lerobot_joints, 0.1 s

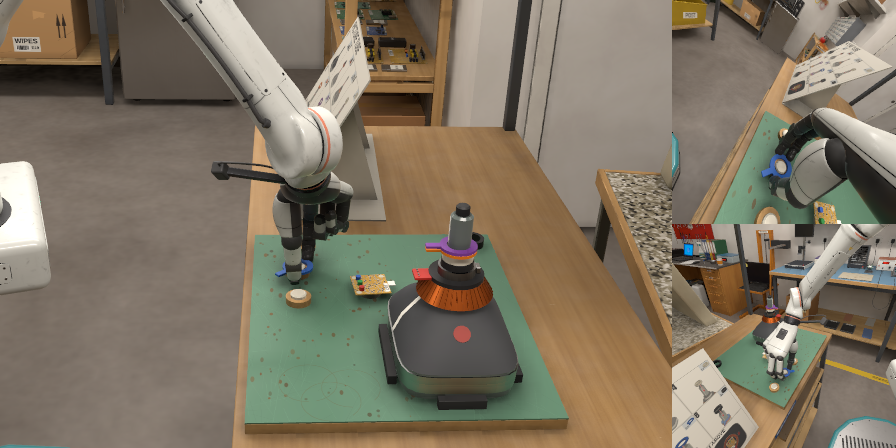R joints 26 33 111 36 59 -145, 549 -87 40, -1 0 -100, 43 90 0, 37, tips 22 37 176, 34 95 178, 8 97 177, -14 57 87, -30 57 78. Torso joints 522. Base. Camera 173 -1197 720, 33 82 -46, 93 -35 3
{"j1.pos": 25.7, "j2.pos": 32.9, "j3.pos": 110.6, "j4.pos": 35.9, "j5.pos": 58.8, "j6.pos": -144.7, "grip.pos": 27, "thumb_x.pos": 21.6, "thumb_y.pos": 37.2, "thumb_z.pos": 176.2, "index_x.pos": 34.1, "index_y.pos": 95.3, "index_z.pos": 178.1, "middle_x.pos": 8.2, "middle_y.pos": 96.6, "middle_z.pos": 177.4, "ring_x.pos": -13.7, "ring_y.pos": 57.3, "ring_z.pos": 86.7, "little_x.pos": -29.7, "little_y.pos": 57.2, "little_z.pos": 78.4, "t1.pos": 521.9, "forward.pos": 0.0, "left.pos": 0.0, "turn_left.pos": 0.0}

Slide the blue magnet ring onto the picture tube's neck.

{"j1.pos": 25.7, "j2.pos": 31.7, "j3.pos": 110.6, "j4.pos": 34.8, "j5.pos": 59.7, "j6.pos": -143.7, "grip.pos": 17, "thumb_x.pos": 23.6, "thumb_y.pos": 58.3, "thumb_z.pos": 171.2, "index_x.pos": 32.1, "index_y.pos": 83.4, "index_z.pos": 175.1, "middle_x.pos": 8.1, "middle_y.pos": 85.7, "middle_z.pos": 174.3, "ring_x.pos": -13.7, "ring_y.pos": 58.3, "ring_z.pos": 82.8, "little_x.pos": -29.7, "little_y.pos": 57.7, "little_z.pos": 75.4, "t1.pos": 522.0, "forward.pos": 0.0, "left.pos": 0.0, "turn_left.pos": 0.0}
